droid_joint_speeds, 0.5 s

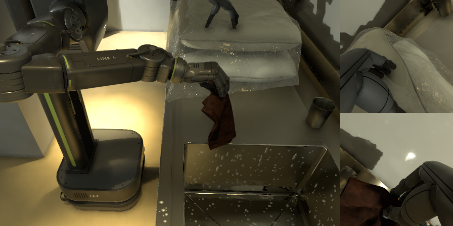R joints 16 100 -22 126 16 -32 85, 529 -375 1016, 61 0 -79, 79 1 61, 7, tips 13 27 105, 19 47 107, 1 46 107, -11 40 103, -23 40 92. L joints 121 14 -110 90 -97 68 -102, 568 -12 1033, 0 0 -100, -100 0 0, 81, tips 13 10 103, 18 -89 104, 3 -90 105, -11 -90 102, -24 -88 86. Torso joints 642. Camera 412 -929 1421, -2 75 -67, 100 3 0

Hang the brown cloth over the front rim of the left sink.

[0.76, 0.13, -0.99, -0.51, -0.47, 0.78, 0.32, 1.00, 0.000, 0.000, 0.000, 0.000, 0.000, 0.000, 0.000, 0.000, 0.000, 0.000, 0.000, 0.000, 0.000, 0.000, 0.000, 0.00, 0.00, 0.00, 0.00, 0.00, 0.00, 0.00, 0.00, 0.000, 0.000, 0.000, 0.000, 0.000, 0.000, 0.000, 0.000, 0.000, 0.000, 0.000, 0.000, 0.000, 0.000, 0.000, 0.000]
